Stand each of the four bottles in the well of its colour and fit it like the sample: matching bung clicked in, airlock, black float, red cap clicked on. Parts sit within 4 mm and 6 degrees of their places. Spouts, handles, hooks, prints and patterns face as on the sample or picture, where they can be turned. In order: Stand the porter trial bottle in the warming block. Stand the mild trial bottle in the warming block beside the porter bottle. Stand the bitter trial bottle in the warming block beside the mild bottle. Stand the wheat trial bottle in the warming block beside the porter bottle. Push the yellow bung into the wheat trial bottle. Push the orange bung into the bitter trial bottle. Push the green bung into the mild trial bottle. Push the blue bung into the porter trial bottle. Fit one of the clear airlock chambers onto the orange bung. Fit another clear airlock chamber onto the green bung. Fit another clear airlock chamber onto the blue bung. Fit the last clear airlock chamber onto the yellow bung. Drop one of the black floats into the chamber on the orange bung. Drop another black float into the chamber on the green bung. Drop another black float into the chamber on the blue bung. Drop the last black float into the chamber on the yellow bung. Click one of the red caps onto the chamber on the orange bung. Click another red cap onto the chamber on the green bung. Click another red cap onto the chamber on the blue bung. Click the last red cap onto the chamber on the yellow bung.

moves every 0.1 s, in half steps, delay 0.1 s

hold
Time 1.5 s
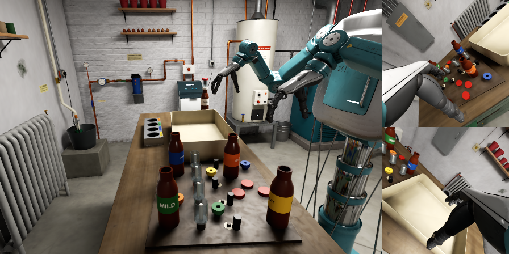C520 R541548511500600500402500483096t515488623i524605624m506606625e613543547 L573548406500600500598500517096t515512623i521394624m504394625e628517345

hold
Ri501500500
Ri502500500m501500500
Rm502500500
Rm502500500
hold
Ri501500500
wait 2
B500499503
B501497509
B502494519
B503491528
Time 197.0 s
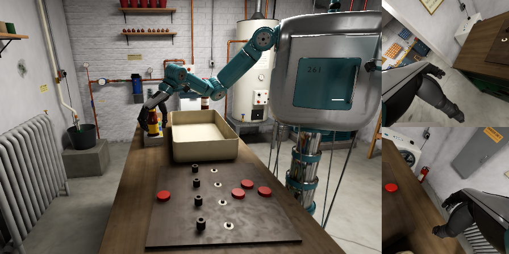C520 R465570443500600494414497449054t515512625i524581626m506582626e529546512 L628548370500600500536500593096t515512623i521394624m504394625e708517386

R523538401503490499500
R523538401502490501500
R524538400502490501500
R524538400502492501500
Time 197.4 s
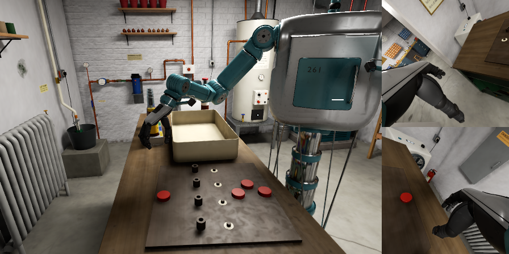C520 R470578422500600497418498443054t515512625i524581626m506582626e528547497 L628548370500600500536500593096t515512623i521394624m504394625e708517386

R523538401504492502500
R522542405504492502500
R520550416502492501500
R516558432500494500500
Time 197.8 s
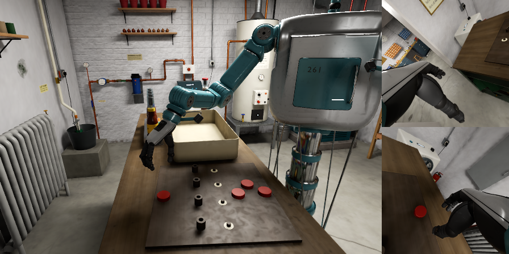C520 R475587401500600500422500438054t515512625i524581626m506582626e530546479 L628548370500600500536500593096t515512623i521394624m504394625e708517386

R510556460
R505546487
R500528500500500500500
hold
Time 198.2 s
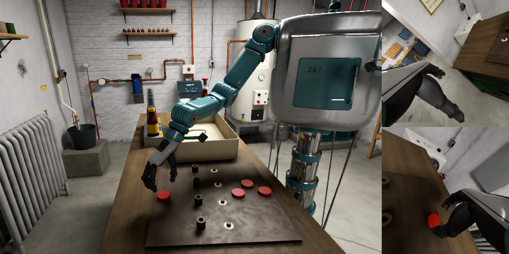C520 R477598392500600500423500436054t515512625i524581626m506582626e533545470 L628548370500600500536500593096t515512623i521394624m504394625e708517386

hold
hold
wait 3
R500520500t500504500i500497500m501496500
R500538500t500505499i500498499m500498499
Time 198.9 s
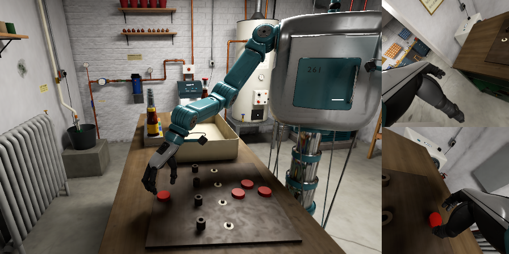C520 R477599392500600500424500436054t515512625i524581626m506582626e534545470 L628548370500600500536500593096t515512623i521394624m504394625e708517386

R500542500t500512498i499495499m500495498
R500534500t500503500i500498500m500498500
R500520500t500498500
Rt500495501
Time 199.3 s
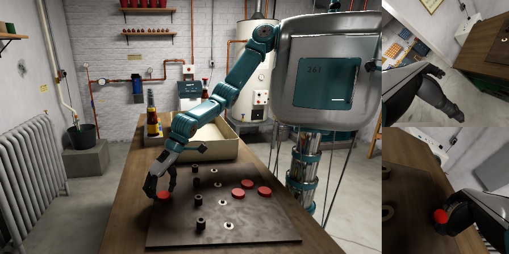C520 R477607392500600500423500436041t515521623i523577625m506577625e535544467 L628548370500600500536500593096t515512623i521394624m504394625e708517386

R500502500m500501500
Rt500502500i500497500m500497500
Rt500505500i500495500m500495500
Rt500505500i500494500
Rt500504500i500494500m500495500
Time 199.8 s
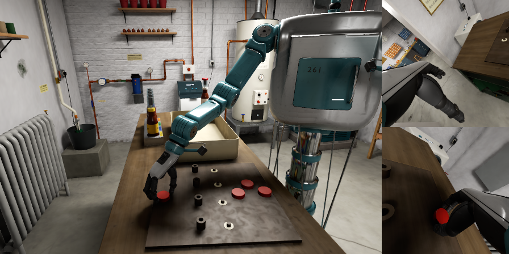C520 R477608392500600500424500436042t515518624i524575626m506575625e535544467 L628548370500600500536500593096t515512623i521394624m504394625e708517386

Rt500499500i500494500m500499500
Rt500507499i499496499m500497499
Rt501517497i499493498m500493498
Rt502524494i499490497m500490496
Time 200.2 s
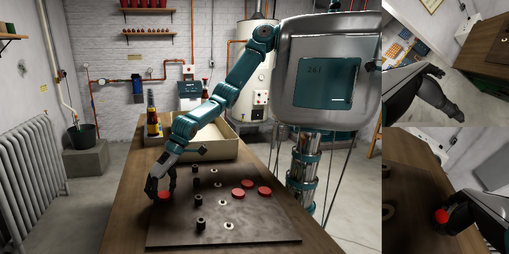C520 R477607392500600500424500436038t515519624i524571626m506572625e535544467 L628548370500600500536500593096t515512623i521394624m504394625e708517386

R499500502m500490497
R497490505t502523494i498488497m500489496
R491476516m500489497
R482464538500504500500
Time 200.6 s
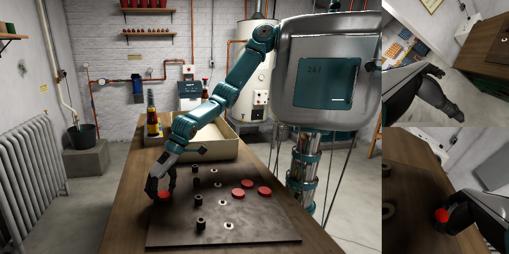C520 R477607393500600500423500436035t515522624i524571625m506571625e535544468 L628548370500600500536500593096t515512623i521394624m504394625e708517386

R471462562500508500500
R462460579500512500500
R457458588500514500500
R454458594500516500500
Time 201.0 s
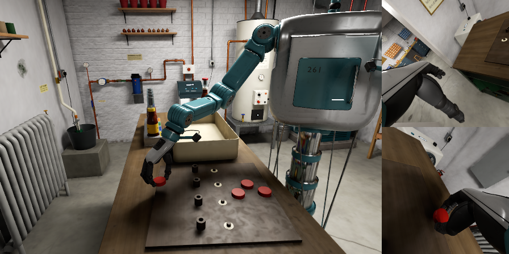C520 R472599404500600500420500440035t515521624i524571625m506571625e531547479 L628548370500600500536500593096t515512623i521394624m504394625e708517386

R455460596500516500500
R455460596500516500500
R456460594501516498500
R456462594501518498500
